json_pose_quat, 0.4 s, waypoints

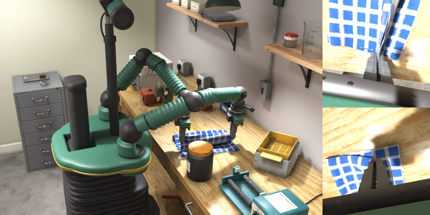R 647 -145 972, 2 15 -99, -16 -98 -15, 5. L 368 -96 977, 2 15 -99, -16 -98 -15, 3. Base. Camera -356 -1655 1964, 33 84 -42, 93 -36 0
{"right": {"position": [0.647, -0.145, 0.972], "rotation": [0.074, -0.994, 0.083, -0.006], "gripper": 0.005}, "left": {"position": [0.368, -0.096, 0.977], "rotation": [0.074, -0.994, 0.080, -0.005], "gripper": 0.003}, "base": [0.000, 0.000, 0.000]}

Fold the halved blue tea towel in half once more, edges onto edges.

{"right": {"position": [0.643, -0.171, 0.946], "rotation": [0.111, -0.990, 0.082, -0.007], "gripper": 0.000}, "left": {"position": [0.363, -0.122, 0.950], "rotation": [0.112, -0.990, 0.080, -0.007], "gripper": 0.000}}
